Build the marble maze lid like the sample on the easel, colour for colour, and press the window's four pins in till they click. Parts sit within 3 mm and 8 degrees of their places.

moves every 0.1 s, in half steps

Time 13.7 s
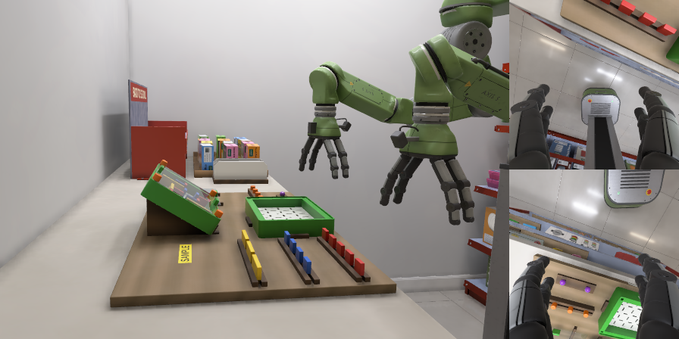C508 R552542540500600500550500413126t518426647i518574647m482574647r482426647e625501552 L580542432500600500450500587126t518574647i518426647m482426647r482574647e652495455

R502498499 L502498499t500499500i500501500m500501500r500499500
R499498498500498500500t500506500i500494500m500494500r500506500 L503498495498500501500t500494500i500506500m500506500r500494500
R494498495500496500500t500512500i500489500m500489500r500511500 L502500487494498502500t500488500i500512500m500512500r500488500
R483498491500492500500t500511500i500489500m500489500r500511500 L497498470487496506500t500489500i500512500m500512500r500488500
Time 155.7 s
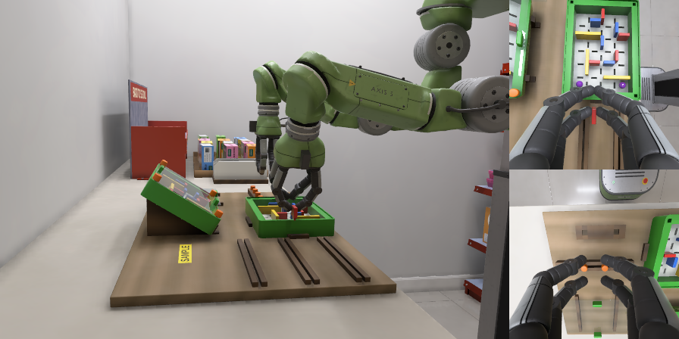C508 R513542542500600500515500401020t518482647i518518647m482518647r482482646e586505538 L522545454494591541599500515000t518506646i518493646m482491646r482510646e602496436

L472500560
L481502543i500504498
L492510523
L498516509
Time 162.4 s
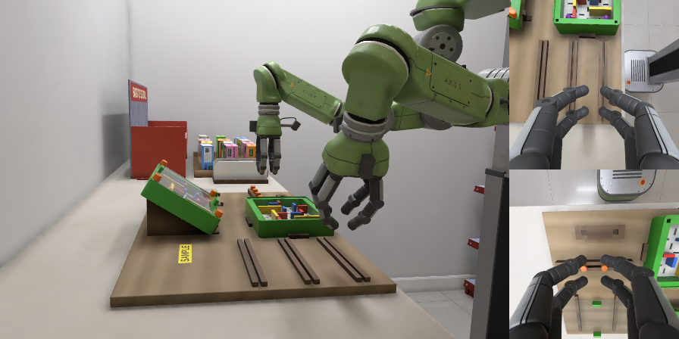C508 R513542542500600500515500401020t518482647i518518647m482518647r482482646e586506541 L538542413493591542599501515016t518516646i518484646m482484646r482515647e609493425

R517500478 L517500478 B505488499
R516498476 L517500478 B506487500
R516498476 L517498478 B506486500
R516500476 L518498476 B506486500
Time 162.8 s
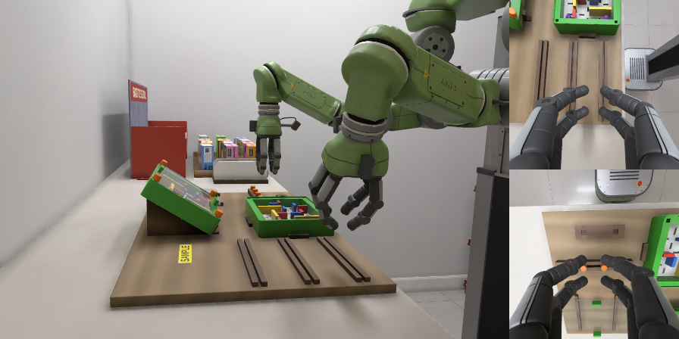C508 R513542542500600501515501401020t518482647i518518647m482518647r482482646e585506545 L538542413493591542599501515016t518516646i518484646m482484646r482515647e607493429

R518500476 L520498475 B506486500
R521498473 L519498473 B507486500
R521498471 L519498472 B507485499
R519500473 L519500473 B506485499
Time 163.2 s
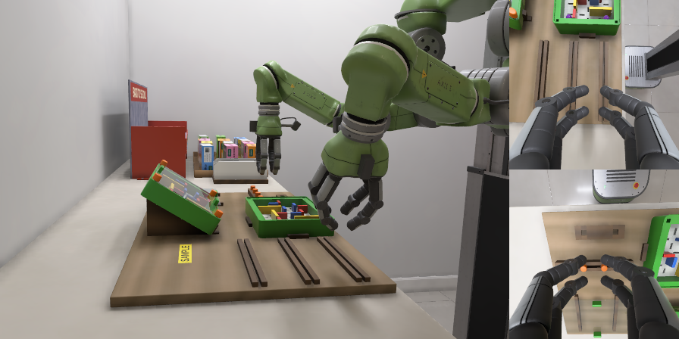C508 R513542542500600501515501401020t518482647i518518647m482518647r482482646e585507549 L538542413493591542599501515016t518516646i518484646m482484646r482515647e604493433

R517500474 L519498473 B506485500
R520500475 L520498475 B507485500
R520498475 L520498475 B507485500
R518500476 L518500476 B506486500
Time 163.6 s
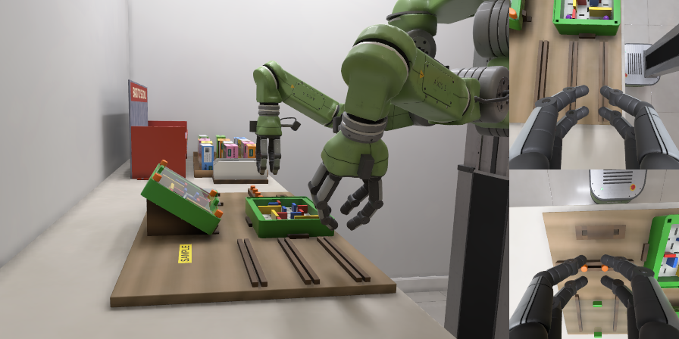C508 R513542542500600501515501401020t518482647i518518647m482518647r482482646e584507553 L538542413493591542599501515016t518516646i518484646m482484646r482515647e601492437

R517498474 L518498476 B506487500
R518498476 L518498476 B506487499
R517498478 L516498476 B505487499
R515500481 L515500481 B505489500
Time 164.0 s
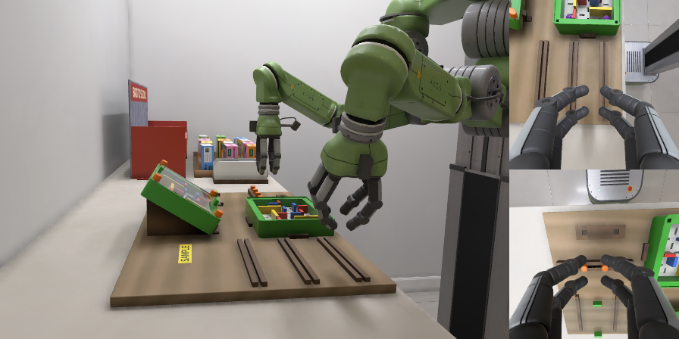C508 R513542542500600501515501401020t518482647i518518647m482518647r482482646e583508557 L538542413493591542599501515016t518516646i518484646m482484646r482515647e598492440

R514500483 L514498485 B505490500
R512498484 L512498484 B504491500
R510498485 L510500485 B503492500
R511500488 L511498488 B503493500
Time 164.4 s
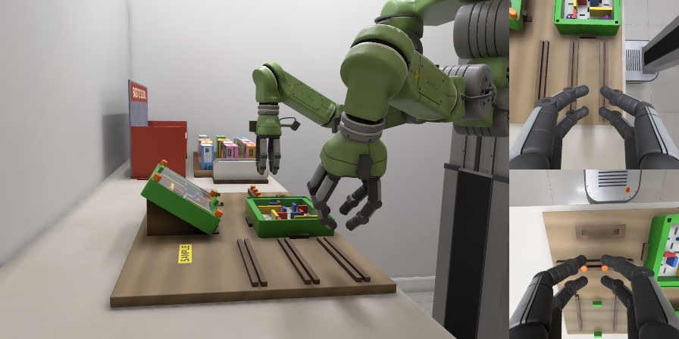C508 R513542542500600500515500401020t518482647i518518647m482518647r482482646e582508560 L538542413493591542599501515016t518516646i518484646m482484646r482515647e596491442

R510500491 L510498491 B503494500
R507498494 L507498494 B502496500
hold
R504500499 L504500499 B500499500
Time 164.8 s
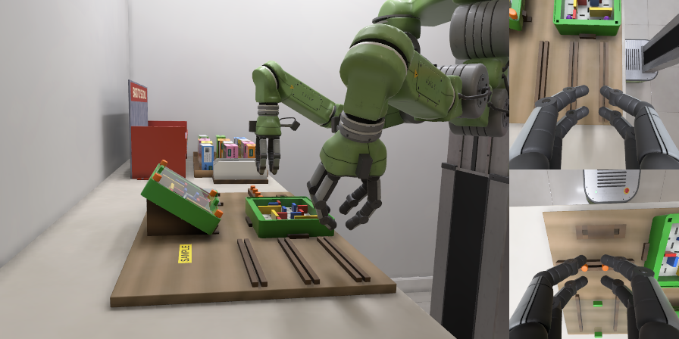C508 R513542542500600500515500401020t518482647i518518647m482518647r482482646e582508562 L538542413493591542599501515016t518516646i518484646m482484646r482515647e595491443

hold
hold
hold
hold
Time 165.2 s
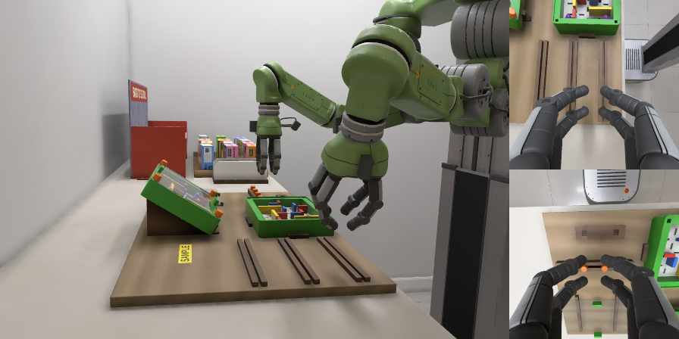C508 R513542542500600500515500401020t518482647i518518647m482518647r482482646e582508562 L538542413493591542599501515016t518516646i518484646m482484646r482515647e595491443

R496500501500506500500t500496500i500504500m500504500r500497500
R489498497499512498500t500491500i500510500m500509500r500491500
R477498494499522498500t500486500i500515500m500515500r500486500
R466498491499534498500t500484500i500517500m500517500r500483500
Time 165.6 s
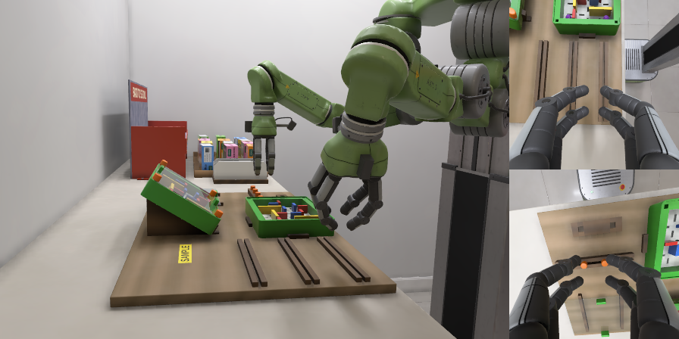C508 R509542541502600500502500400041t518471647i518528647m482528647r482472647e579507561 L538542413493591542599501515016t518516646i518484646m482484646r482515647e595491443

R450498486499546496500
R437498483499556496500e433478484
R426496482499566496500e426474484
R419496480497572497500
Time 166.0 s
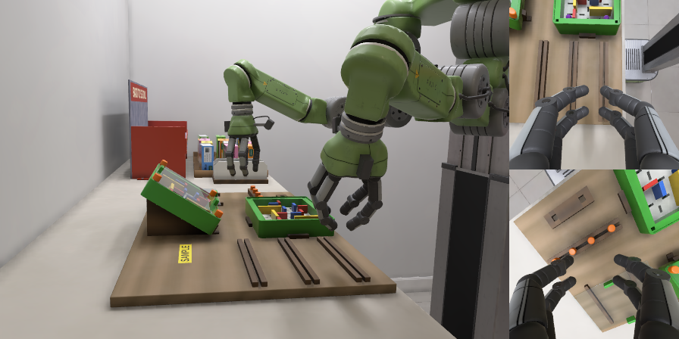C508 R494542537506600498459501409059t518463647i518537647m482537647r482463646e565502557 L538542413493591542599501515016t518516646i518484646m482484646r482515647e595491443

R417496481495572497500e419476486
R415496481495574497500
R416498483496574499500e424478491
R416498485494572500500
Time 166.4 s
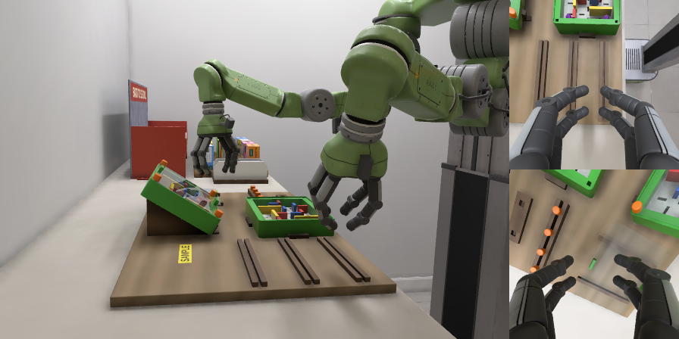C508 R476542532507599492417502444059t518463647i518538647m482538647r482462646e547497554 L538542413493591542599501515016t518516646i518484646m482484646r482515647e595491443

R425496487494564502500
R436494490494554502500
R450498494494542502500
R463498496497532503500
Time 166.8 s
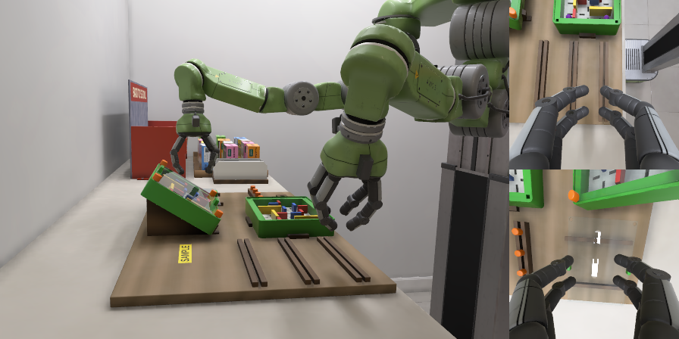C508 R462542529504599487402501478059t518463647i518538647m482538647r482462646e535493554 L538542413493591542599501515016t518516646i518484646m482484646r482515647e595491443

R481498499499520502500
R492498500499510502500
hold
hold
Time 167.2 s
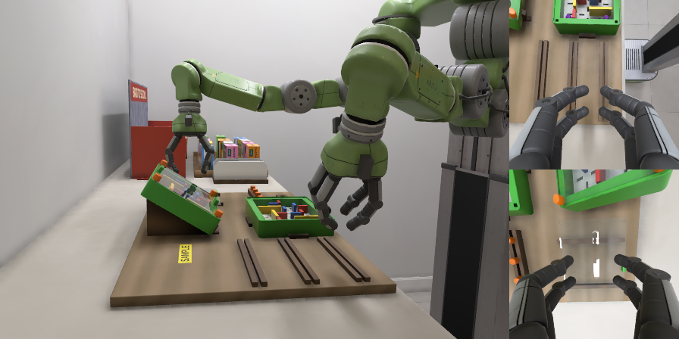C508 R460542529502599486401500485059t518462647i518538647m482538647r482462646e533491553 L538542413493591542599501515016t518516646i518484646m482484646r482515647e595491443

hold
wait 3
R503498503
R504498505
hold
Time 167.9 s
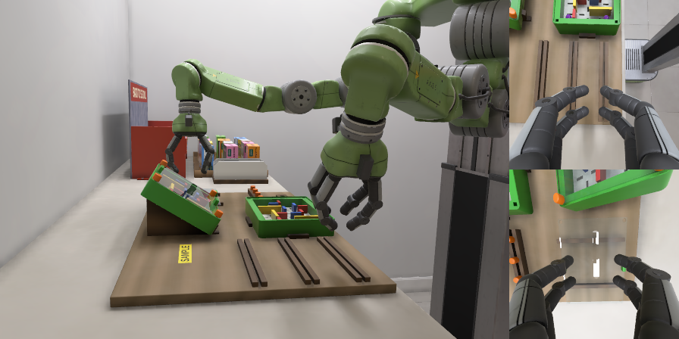C508 R460542529502599486401500485059t518462647i518538647m482538647r482462646e534492554 L538542413493591542599500515016t518516646i518484646m482484646r482515647e595491443

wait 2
Rt500496500i500504500m500504500r500496500
Rt500479501i500520501m500520501r500480501
Rt500457494i500543495m500544495r500456495
Rt500446483i500555485m500555485r500445485
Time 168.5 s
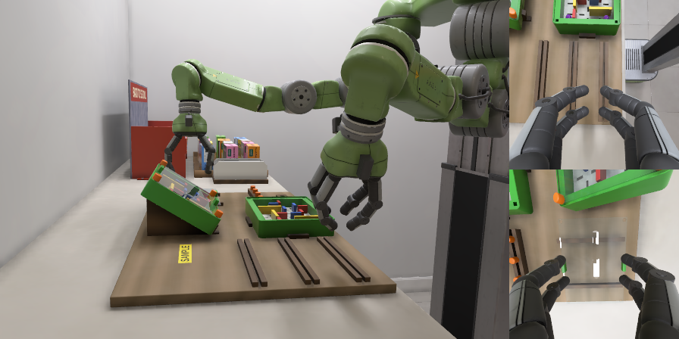C508 R460542529502599486401500485082t518450648i518548648m482548648r482452648e534492554 L538542413493591542599500515016t518516646i518484646m482484646r482515647e595491443

Rt500458481i500546481m500546481r500454481
Rt500476485m500527484
Rt500491493
Rt500494494
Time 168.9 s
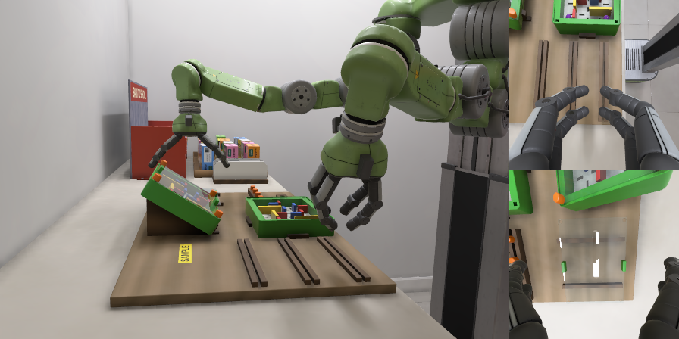C508 R460542529502599486401500485126t518400629i518601630m482601630r482399630e534492554 L538542413493591542599500515016t518516646i518484646m482484646r482515647e595491443

hold
Rt500501500i500499501m500498501r500501501
R504502501t500507506i500492505m500492505r500508505
R506508500t500508507m500491506
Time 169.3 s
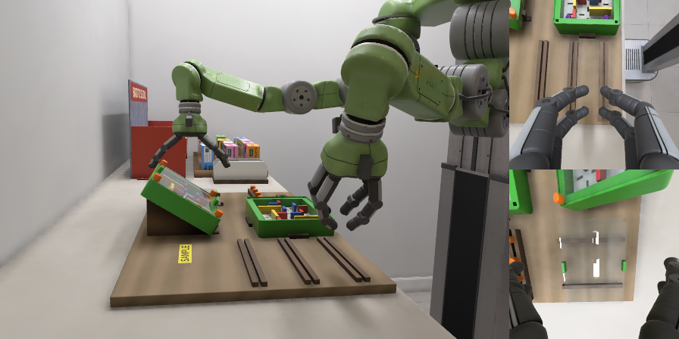C508 R460542529502599486401500485126t518403631i518598632m482598632r482402632e534492554 L538542413493591542599500515016t518516646i518484646m482484646r482515647e595491443

R506516500t500502502i500496503m500497503r500504503
R506524500t500502501i500500499m500499500r500500499
R504530501t500505503i500496502m500496501r500504502
R504534501i500496502m500497501r500504502
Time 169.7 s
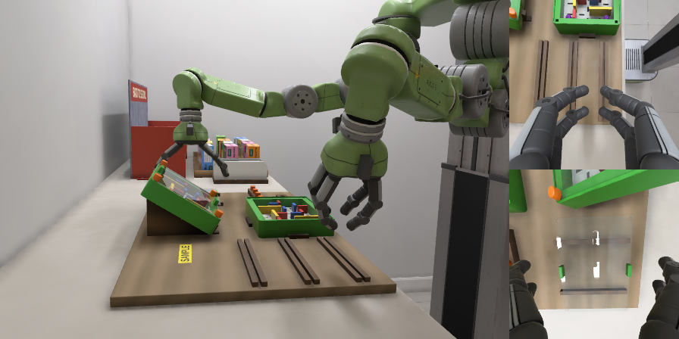C508 R461548529502599486401500485126t518408634i518593634m482593634r482407634e535495553 L538542413493591542599501515016t518516646i518484646m482484646r482515647e595491443

R502536501i500495503m500495502r500505503
R504536501i500496502m500496502r500504502
R502530501t500499500i500498501m500499501r500502501
R503524503t500499500i500498502m500499501r500502502
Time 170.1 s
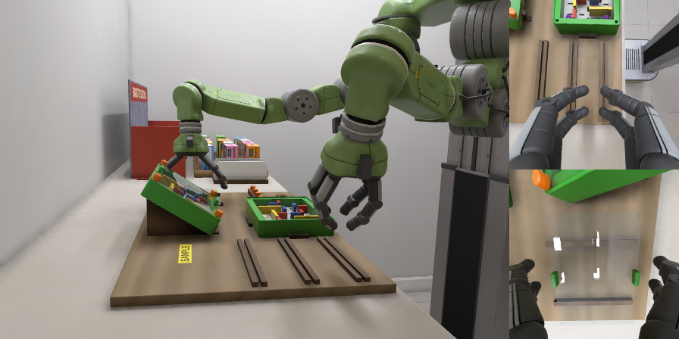C508 R461556528502599486401500485126t518410636i518589636m482590636r482411636e535497553 L538542413493591542599501515016t518516646i518484646m482484646r482515647e595491443

R503518503t500503502i500493504m500495504r500507504
R503512503t500501501i500501500m500500501r500499500
Ri500501499m500501500r500499499
Rm500502499
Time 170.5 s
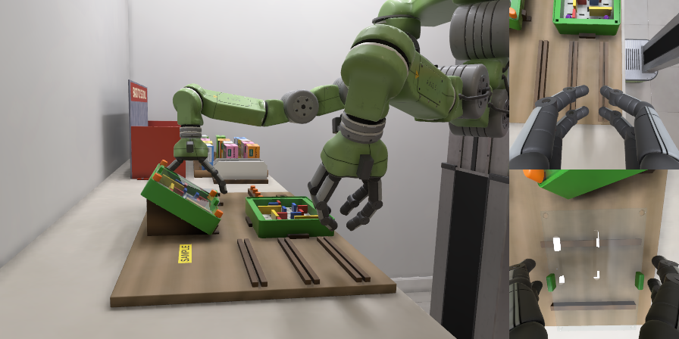C508 R461558529502599486401500485126t518411637i518589637m482589637r482411637e535498554 L538542413493591542599500515016t518516646i518484646m482484646r482515647e595491443

Rt500501501i500499501m500497502r500501501
Rt500507505i500493505m500491506r500507505
Rt500513508i500489507m500487508r500511507
Rt500513508i500488508m500488508r500512508
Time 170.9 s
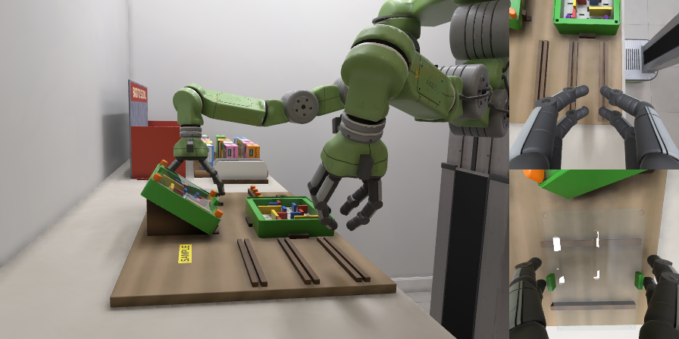C508 R461558529502599486401500485126t518417641i518584641m482583641r482416641e535498554 L538542413493591542599500515016t518516646i518484646m482484646r482515647e595491443

Rt500500499i500499500m500498500r500501500
R504500501t500499499i500497501m500494502r500504502
Rt500501499i500494501m500489503r500510503
hold
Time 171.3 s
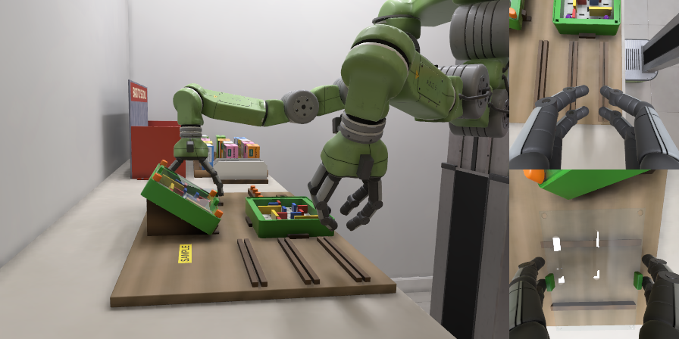C508 R461558529502599486401500485126t518422643i518576644m482580643r482418642e535499554 L538542413493591542599501515016t518516646i518484646m482484646r482515647e595491443

Rt500506502i500491503m500487505r500513505
Rt500504502
Ri500496502
hold
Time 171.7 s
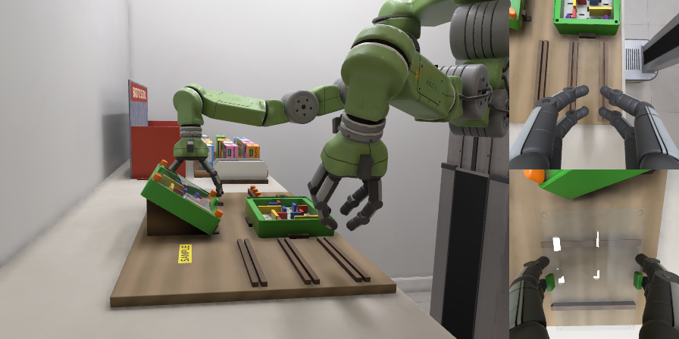C508 R461558529502599486401500485126t518427646i518569647m482580643r482419642e535499554 L538542413493591542599501515016t518516646i518484646m482484646r482515647e595491443

hold
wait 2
Rt500498501i500506499m500494504r500508505
Rm500493505r500509506
R503490503m500491505r500511506
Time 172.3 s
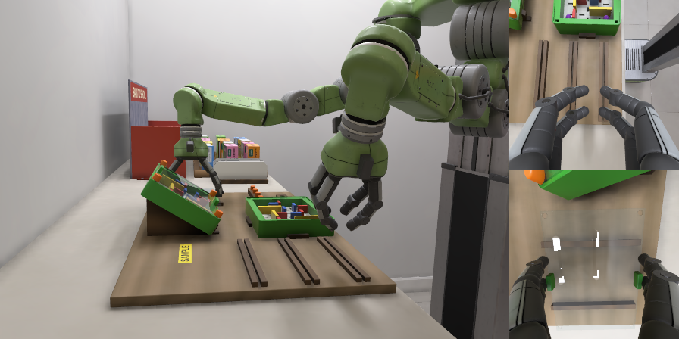C508 R461558529502599486401500485126t518425646i518574646m482581643r482419643e535498554 L538542413493591542599501515016t518516646i518484646m482484646r482515647e595491443

R503478503i500501500m500489505r500512506
R502458501m500488506r500513506
R502442501m500487506r500514506
R509452502m500485506r500515506
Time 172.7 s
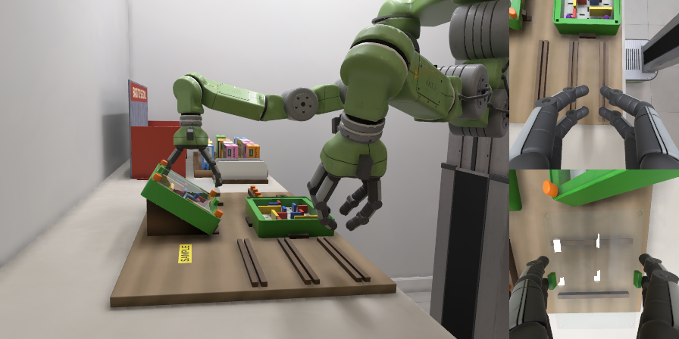C508 R461551529502599486401500485126t518425647i518574646m482581644r482420644e535497554 L538542413493591542599500515016t518516646i518484646m482484646r482515647e595491443

R516472504m500484506r500516506
R529488508m500482506r500517506
R545494510m500482507r500519507
R562498513500500500500m500480507r500520507
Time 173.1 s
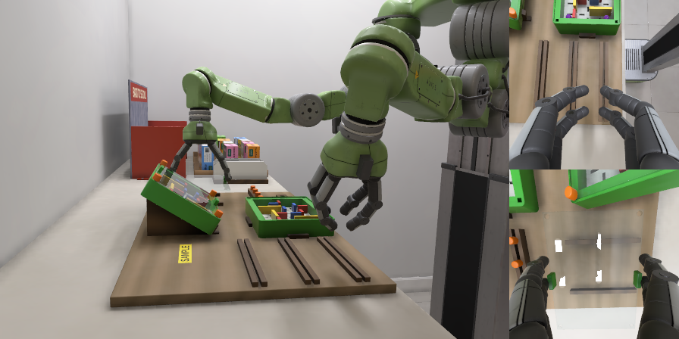C508 R468547530502599486401500485126t518425647i518574646m482581644r482420644e540501554 L538542413493591542599500515016t518516646i518484646m482484646r482515647e595491443

R578498517m500479507r500521507
R591498517m500478507r500522507
R598500515502500499500m500477507r500523507e581528514
R603500511m500476507r500524507
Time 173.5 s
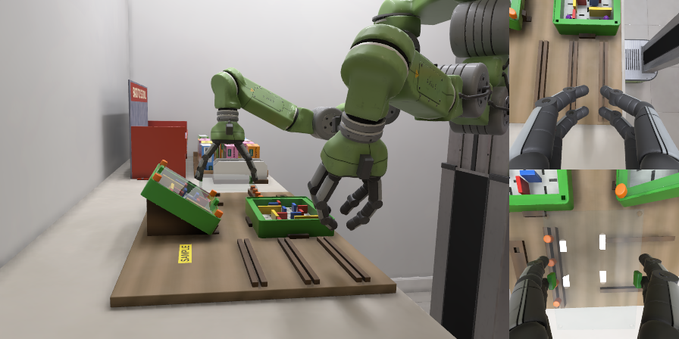C508 R488547533500599487401498485126t518425647i518574646m482580644r482420644e556510557 L538542413493591542599500515016t518516646i518484646m482484646r482515647e595490443

R604500507m500475508r500525508
R600502491m500474508r500526508
R593500470m500473508r500528508
R578500448m500471508r500529508
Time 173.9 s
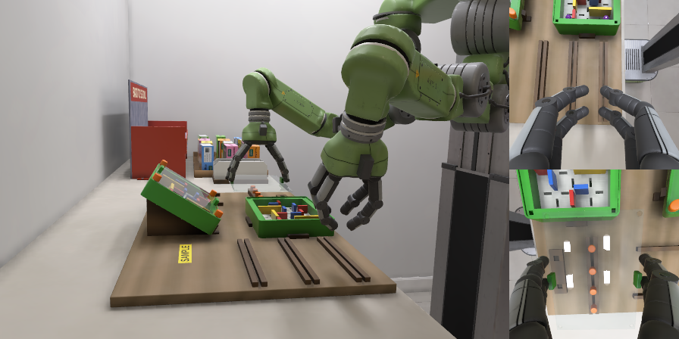C508 R508547529500599487401498486126t518425647i518574646m482580644r482420644e574515559 L538542413493591542599500515016t518516646i518484646m482484646r482515647e595490443

R561500426502500499500m500470508r500530508
R545500412m500469509r500531508
R533500407m500468509r500532509
R526498405m500467509r500533509
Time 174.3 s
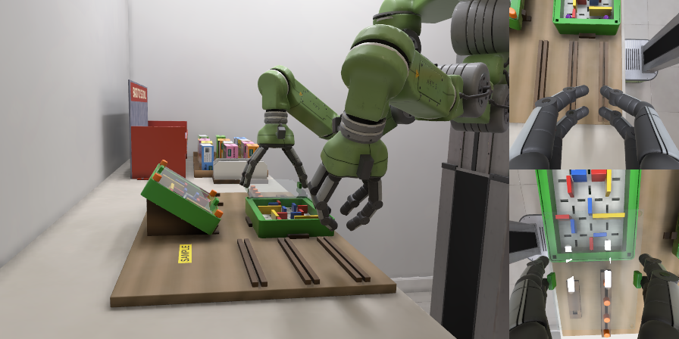C508 R517547510500599488401499486126t518425647i518574646m482580644r482420644e578517553 L538542413493591542599500515016t518516646i518484646m482484646r482515647e595490443

R522498404m500466509r500534509
R518498405500498500500m500465509r500535509
R515496410m500464509r500536509
R515496423m500463509r500537509
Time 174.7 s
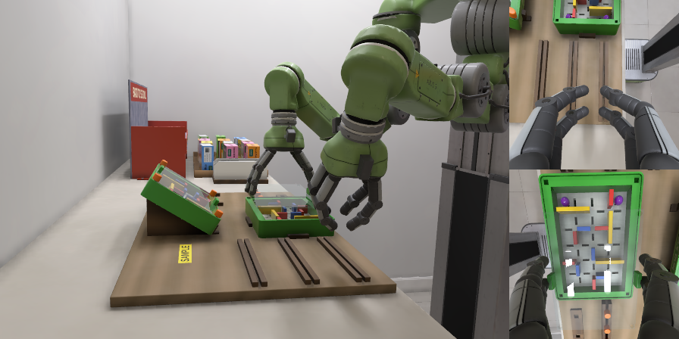C508 R520547491501599489401499485126t518425647i518574646m482580644r482420644e574517543 L538542413493591542599500515016t518516646i518484646m482484646r482515647e595490443

R512498436m500462509r500538509
R509500453m500461509r500539509
R505502469m500460509r500540509
R504502486m500459510r500542509
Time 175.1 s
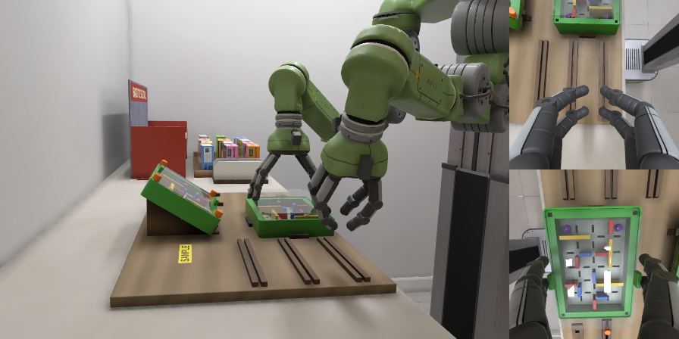C508 R522548479501599489401499485126t518425647i518574646m482580644r482420644e573517536 L538542413493591542599500515016t518516646i518484646m482484646r482515647e595490443

R503502497m500457510r500543509
Rr500544509
R501498502m500456509r500545509
Rm500455509r500546509
Rm500454509r500547509
Rm500453509
Rm500452509r500548509
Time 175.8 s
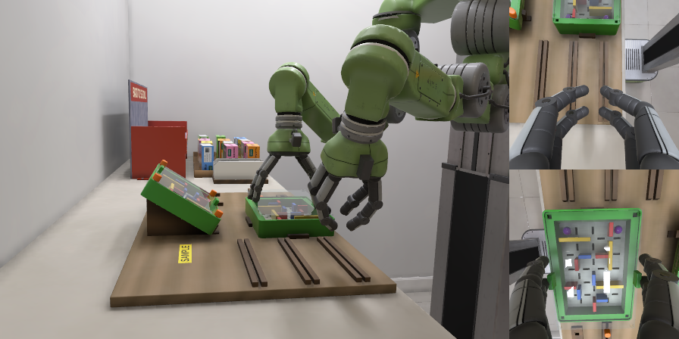C508 R522548479501599488401499485126t518425647i518574646m482579644r482420644e572518536 L538542413493591542599500515016t518516646i518484646m482484646r482515647e595490443

Rr500549509
Rm500451509
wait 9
R501498502
R501500502
R501502504
R503504503
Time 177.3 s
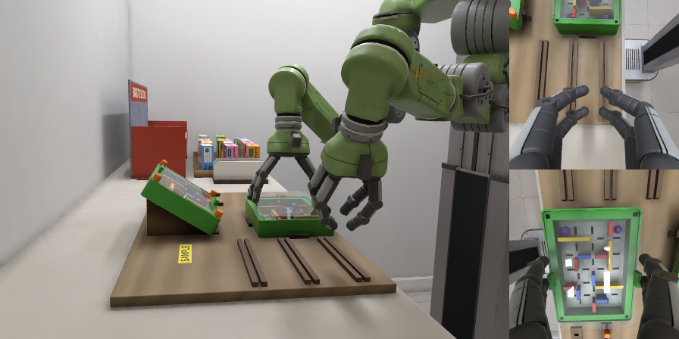C508 R522549479500599488401499485126t518425647i518574646m482579644r482421644e572518536 L538542413493591542599500515016t518516646i518484646m482484646r482515647e595490443

R502504501
R502504501
R504502501
R504500501
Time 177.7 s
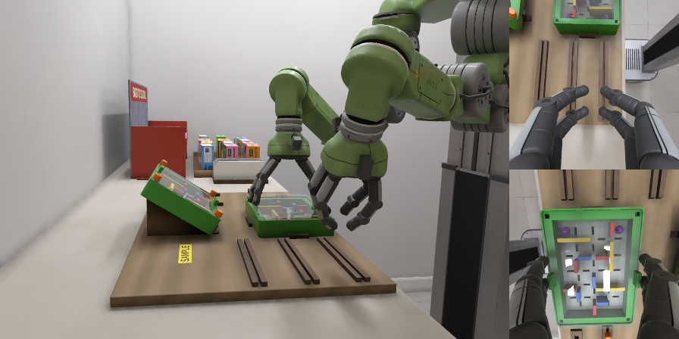C508 R522550479501599488401499485126t518425647i518574646m482579644r482421644e573519536 L538542413493591542599500515016t518516646i518484646m482484646r482515647e595490443

R504500501
R502502501
R502502501
R502504501
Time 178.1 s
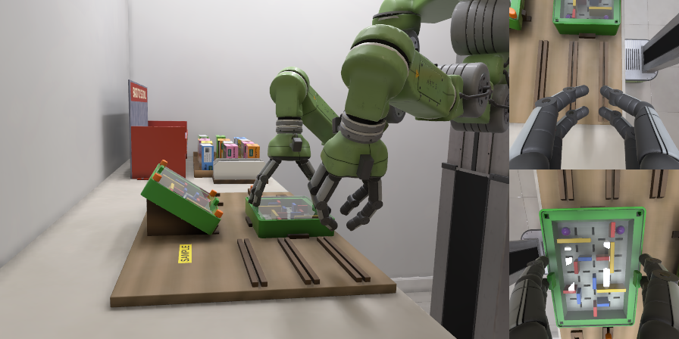C508 R523551478501599488401499485126t518425647i518574646m482579644r482421644e573519536 L538542413493591542599500515016t518516646i518484646m482484646r482515647e595490443

hold
R501502504
R501502504501500502500
hold
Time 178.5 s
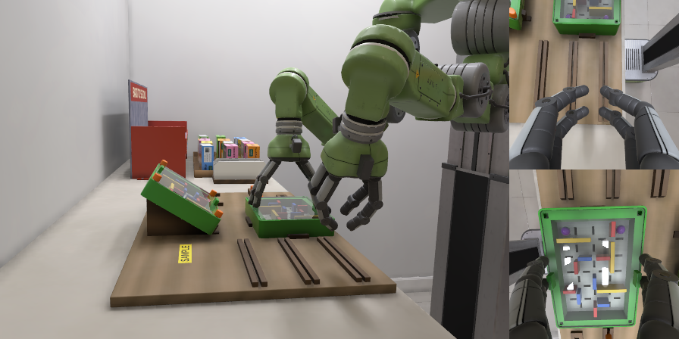C508 R523551478501599489401499485126t518425647i518574646m482579645r482420644e573519536 L538542413493591542599501515016t518516646i518484646m482484646r482515647e595490443

Rm500451508
hold
Rt500497498i500503499m500455508r500546509
R501502504t500492495i500509495m500462507r500539508
R501504504t500487491i500514491m500472505r500530506
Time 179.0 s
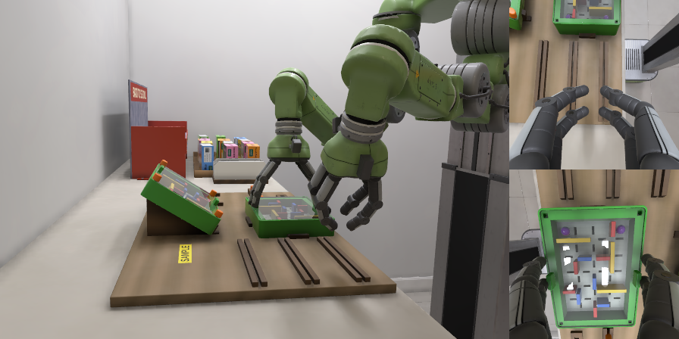C508 R523552478501599489401499485126t518422645i518577645m482579644r482420644e573519536 L538542413493591542599501515016t518516646i518484646m482484646r482515647e595490443

Rt500483488i500518488m500483503r500520504
R501502504t500482486i500520487m500495501r500509503
R501502504t500486488i500516489m500501499r500502501
Rt500492493m500506498r500498500
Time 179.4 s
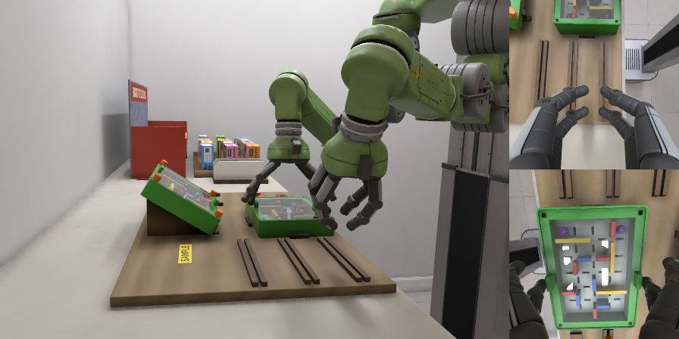C508 R522552479501599489401499485126t518400628i518600630m482581642r482418641e573520536 L538542413493591542599500515016t518516646i518484646m482484646r482515647e595490443

R501500504i500504497m500510495r500494497
Rm500512493r500491495
Rm500515490r500485491
Rm500514491r500485490
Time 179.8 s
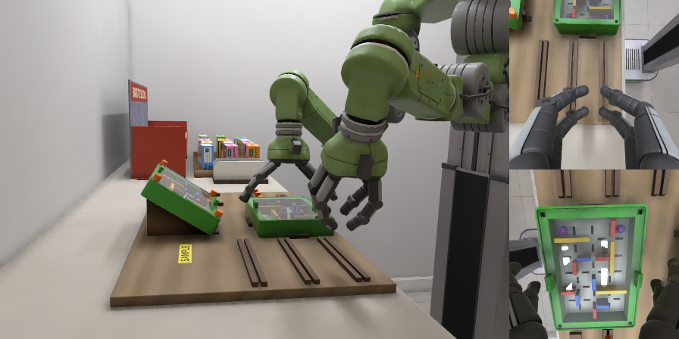C508 R522552479500599489401498485126t518399627i518603628m482595634r482407635e573520536 L538542413493591542599500515016t518516646i518484646m482484646r482515647e595490443

Rm500510493r500488492
hold
R502496501t500503503i500496503m500498501r500502501e501488502
R501486502499500498500t500509507i500490506m500491505r500510506e496482501
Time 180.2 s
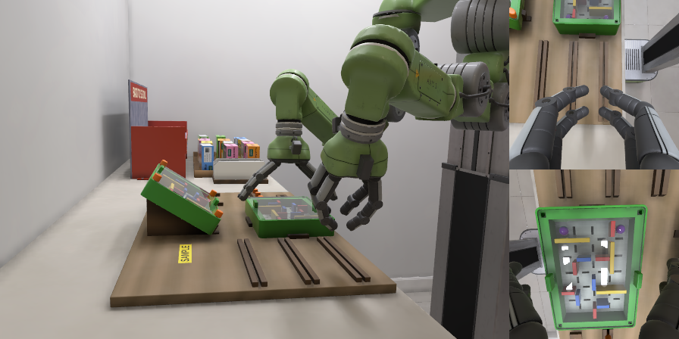C508 R522552479500599489401499485126t518400628i518601630m482600630r482400631e573519536 L538542413493591542599500515016t518516646i518484646m482484646r482515647e595490443

R501474502t500512510i500487509m500488508r500513508e490482495
R501464504499500498500t500511509i500487508m500488508r500511506
R501458504t500512509i500489507m500489507r500510506
R502470506502500499500t500512508i500490506m500490506r500510506
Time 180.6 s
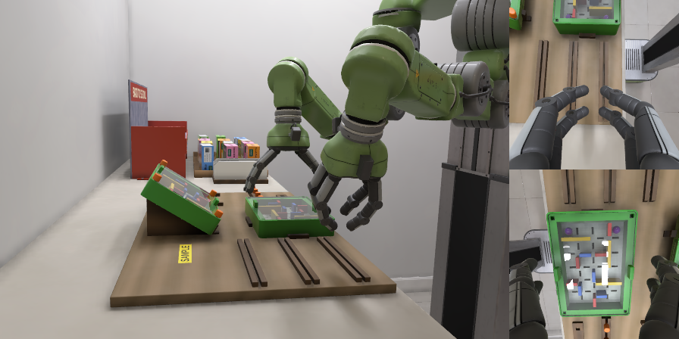C508 R522545479501599488401500485126t518413639i518588638m482588638r482412638e572515535 L538542413493591542599500515016t518516646i518484646m482484646r482515647e595490443

R501486510t500512507i500488507m500488507r500512507
R497496520502500499500t500510505i500489507m500488507r500511507
R495500531504500501500t500508503i500490505m500489505r500510505
R493500540504500501500t500506502i500490503m500489503r500510503
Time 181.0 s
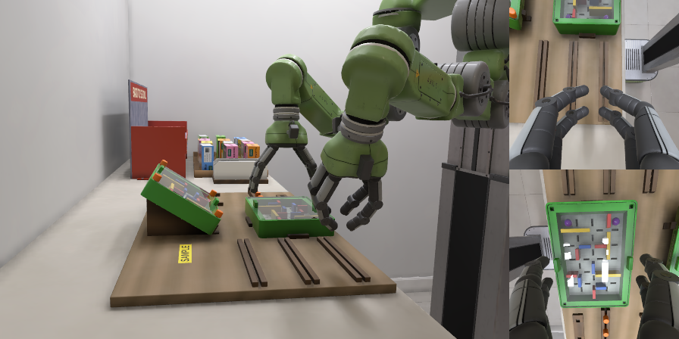C508 R521544483501600491401500485126t518427646i518574646m482573646r482426646e572513537 L538542413493591542599500515016t518516646i518484646m482484646r482515647e595490443

R491498548504500501500t500505501i500489501m500489501r500510501
R489500555506500500500t500504500i500488500m500488500r500512500
R488500558509500502500t500505500i500489500m500489500r500511500
R488500560509500502500t500508500i500489500m500489500r500511500
